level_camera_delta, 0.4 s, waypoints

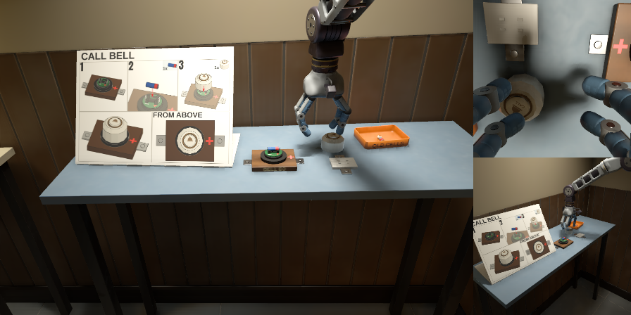R 194 385 802, 1 100 0, -100 1 -1, 62, tips 18 -44 146, 18 35 146, -18 35 146, -18 -35 146. Camera 456, -3 50 87, 100 5 0

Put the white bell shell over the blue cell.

R538499515500435500502t500502500i500506501m500506501r500494501
